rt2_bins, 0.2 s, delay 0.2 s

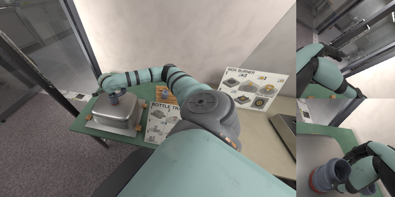R 518 -210 224, 0 1 -100, 91 -42 0, 42, tips 12 13 104, 18 68 105, 2 69 105. L 480 150 432, 43 -90 10, -88 -39 27, 81, tips 13 10 103, 18 -89 104, 3 -89 105. Base. Head -46 49. Camera 72 -56 709, 42 -47 -78, -72 -70 4

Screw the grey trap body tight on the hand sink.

0 128 127 128 128 128 128 168 127 123 130 128 131 129 128 131 129 128 128 128 128 128 128 0 128 128 128 128 128 128 128 128 128 128 128 128 128 128
